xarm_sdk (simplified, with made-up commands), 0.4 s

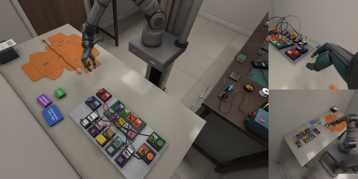R 476 -91 101, 6 55 -83, 95 22 21, 13, tips 13 22 104, 13 57 105, 6 37 62. Base. Camera 748 437 696, -45 -36 -82, -67 74 5
arm.set_servo_cartesian([476.2, -91.0, 100.9, 165.8, -30.9, 110.3])
arm.set_gripper_position(133)
arm.move_thumb(12.5, 21.7, 104.3)
arm.move_index(13.0, 57.2, 104.9)
arm.move_middle(5.6, 36.8, 61.9)
base.move(0.0, 0.0, 0.0)

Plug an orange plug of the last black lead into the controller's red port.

arm.set_servo_cartesian([498.7, -211.3, 70.2, 172.8, -41.7, 94.1])
arm.move_thumb(12.6, 21.7, 104.2)
arm.move_index(12.9, 57.1, 104.9)
arm.move_middle(5.5, 36.5, 61.8)
base.move(0.0, -0.2, 0.0)
